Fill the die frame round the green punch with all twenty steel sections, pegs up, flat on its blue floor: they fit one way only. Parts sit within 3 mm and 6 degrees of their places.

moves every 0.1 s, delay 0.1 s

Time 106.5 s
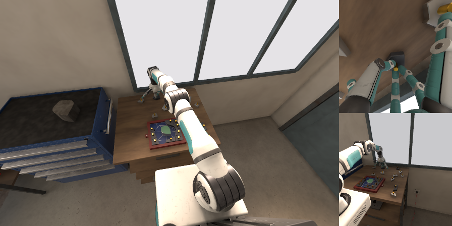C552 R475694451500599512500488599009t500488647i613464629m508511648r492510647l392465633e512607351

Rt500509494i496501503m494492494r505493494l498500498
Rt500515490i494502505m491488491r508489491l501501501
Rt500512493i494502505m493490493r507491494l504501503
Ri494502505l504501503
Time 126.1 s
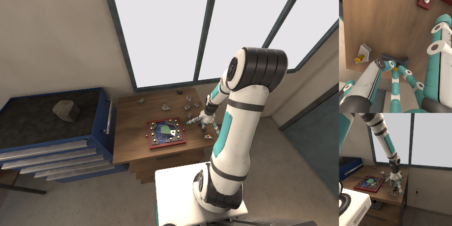C552 R564694375500600500541500591007t500489646i609464632m507510646r493509646l391464632e553547319

Ri494502505l506502505
Ri494502505l506502504
Rl506502504
Rl506502504
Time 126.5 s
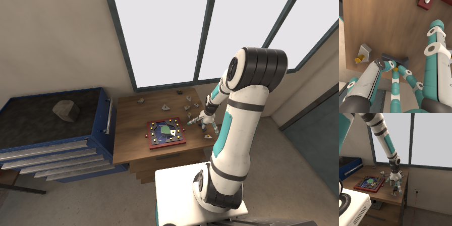C552 R564694375500600500541500591007t500489646i602467638m507509646r493509646l398467638e553547319

Rl507502504
R501498499l507502504
R501492499l507502504
R500484499
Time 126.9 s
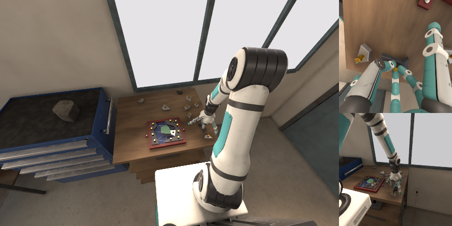C552 R564694375500600500541500591007t500489646i600467640m507509646r493509646l405469642e553547319

R496476500500498500500
R490470500500495500500
R479470501500488500500
R467475501500482500500
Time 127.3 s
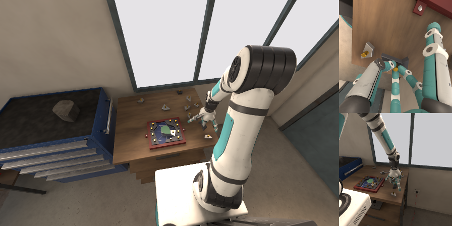C552 R562685375500600500538500593007t500489646i600467640m507509646r493509646l410470645e551543312

R454485503499475500500
R446494504499470501500
R442498503500468501500
R441499503500468501500
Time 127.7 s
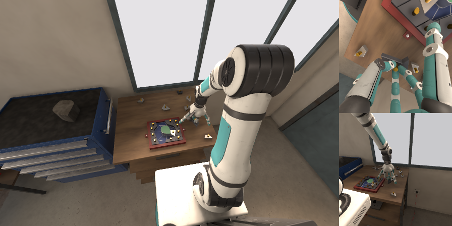C552 R544678377500600500503500600007t500489646i600467640m507509646r493509646l410470645e544541308

R441499503500468501500
R442499504500468501500
R442498504501468501500
R442498504501468501500
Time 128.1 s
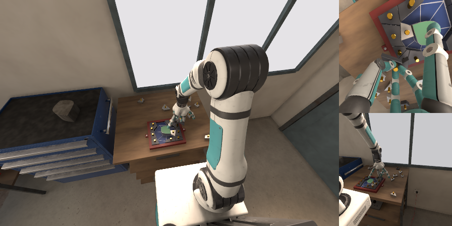C552 R518679378501600500456501590007t500489646i600467640m507509646r493509646l410470645e535542310

R446499503500470501500
R453501503500474501500
R466506502500481501500
R479511501500487501500
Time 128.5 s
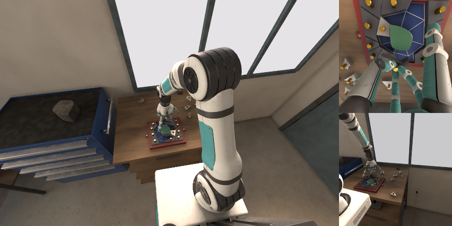C552 R494679380501600500421500562007t500489646i600467640m507509646r493509646l410470645e525545313

R490512501500493501500
R497509500
R501504499
hold
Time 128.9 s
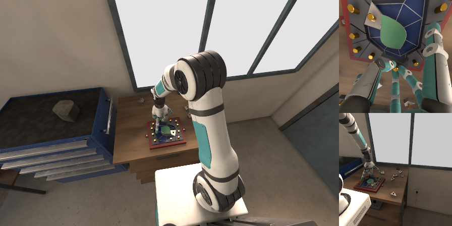C552 R488684381500600500414500551007t500489646i600467640m507509646r493509646l410470645e521549317

hold
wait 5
R502498500
R503498499501501501500
R502499499501501502500
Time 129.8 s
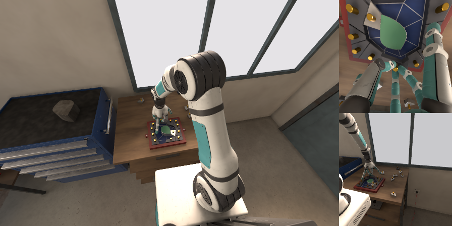C552 R488685381500600500414500552007t500489646i600467640m507509646r493509646l410470645e521549317

R502501499
R501503499
R501504499
R501504499m490489491r510489491l501501500
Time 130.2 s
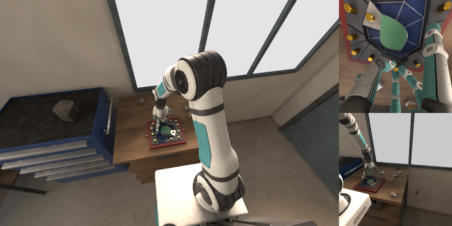C552 R488686381498600501415498552007t500489646i600467640m507509646r493509646l410470645e521549317

R501504499
R501503499
R500503501
R500503502
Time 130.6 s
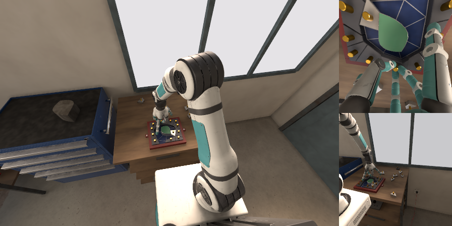C552 R488689381498600501415498552007t500489646i600467640m507510646r493509646l411471645e521550319

R500503502
R500503500
R501502499
Rt500513492
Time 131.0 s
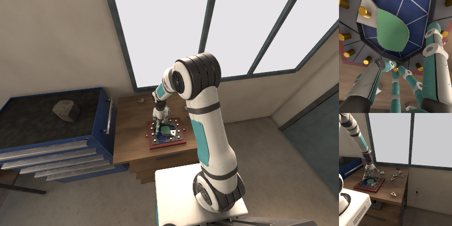C552 R488691381498600501415498552007t500489646i600467640m507510646r493509646l411471645e520552320

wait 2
R501499500t500507496m495494496r505494496
Rt500501500m499499500r501499500
Rt500499500m500501500r500501500
Rm500501500r500501500
Rt500500499m500501499r499501499
Rt500499499m500501499
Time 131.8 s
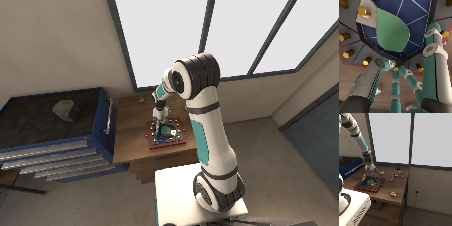C552 R488691382498600501415498552010t500487646i600467640m508511647r493511647l411471645e520552321

Rt500498499m501502499r499502499
Rm501501500r499501500
Ri501500499l498499499
Rt500499501i507498495r499501501l488496494
R501496499i510497492l484495491
R501490499l485495490
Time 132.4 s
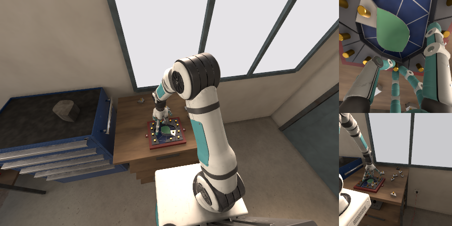C552 R488691382498600501415498552014t500485646i601467639m509512646r491512646l407470644e520552321

R498484502500501500500i507498494l490496492
R494480509500503501500i505498496l491497493
R487482518501505501500m500501500
R479490528501507502500l496499496
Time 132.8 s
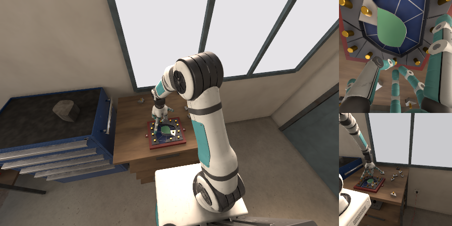C552 R486685384498600501416497554015t500484646i611464631m509512646r491512646l391465633e520550319

R471496537501509502500i502500498
R467499544502511503500
R465499547503512503500
R465499547503512503500i503499497
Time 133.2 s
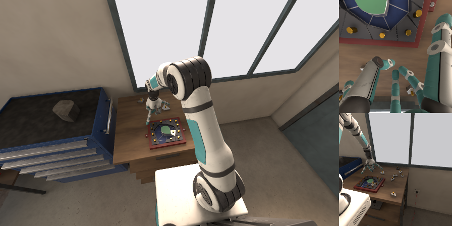C552 R474683399495600503424494565015t500484646i611464631m509513646r491512646l388464629e515558326

R464499547503511503500
R464499547504511503500
R466499544504511503500
R470499539504510503500i502499498
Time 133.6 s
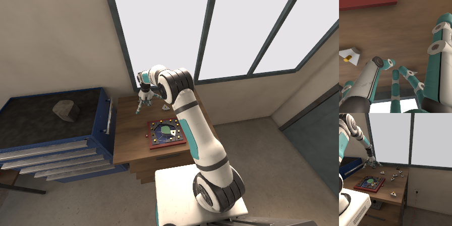C552 R458683420493599508437489577015t500484646i612464630m509513646r491512646l388464629e508574336

R474499535503509502500
R478500529503508502500i501499499
R483502523503506502500
R490503514
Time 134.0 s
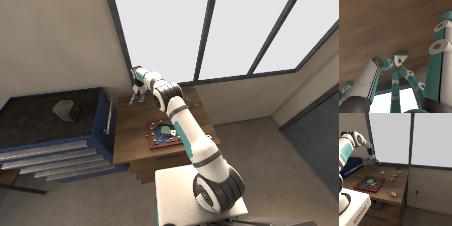C552 R446683436492599512448485584015t500484646i613463629m509513646r491512646l388464629e502594343

R496505506501501501500
R499503501501501501500
hold
hold
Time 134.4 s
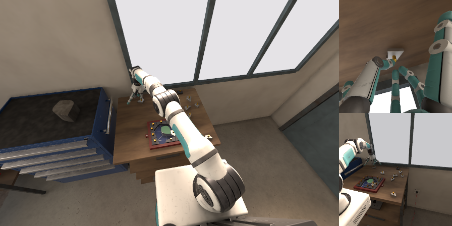C552 R443685440491599514451483586015t500484646i613463629m509513646r491513646l388464629e500603345

R502499499
hold
hold
R502505499t500498500m502501500r498502500
R502512499
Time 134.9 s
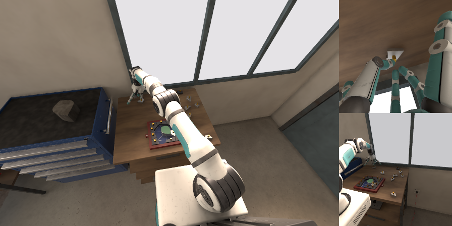C552 R443686440491598515451483586015t500484646i613463629m509513646r491513646l388464629e500603345

R502516499t500498500
R501515499
R501510499
R501506498
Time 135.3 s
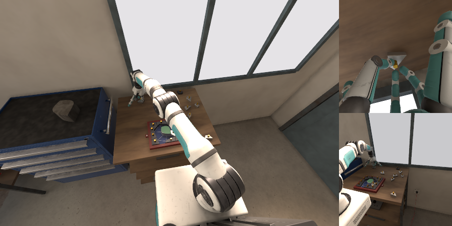C552 R443693440491599515451483586020t500482646i613463629m511514646r489514646l388464629e500607345

hold
hold
hold
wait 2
R502498498
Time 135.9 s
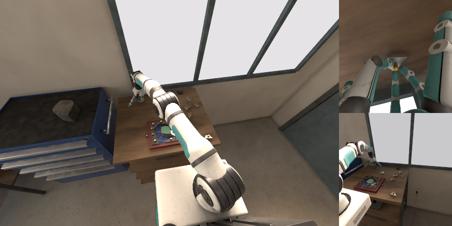C552 R443694440491598515451483586020t500482646i613463629m511514646r489514646l388464629e500608345

hold
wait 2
Rt500501500m499499500r501499500
Rt500505500m497497500r503496500
hold
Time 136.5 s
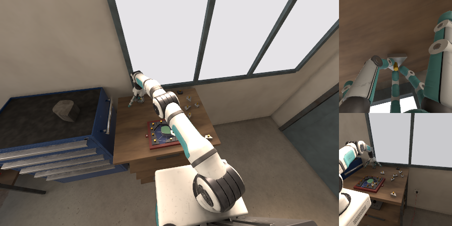C552 R443694440491598515451483586020t500482646i613463629m511514646r489514647l388464629e500607345

Rt500505500m497496500r503496500
Rt500505500m497496500r503496500
Rt500503500m497496500r503496500
Rt500503498m498498498r502498498
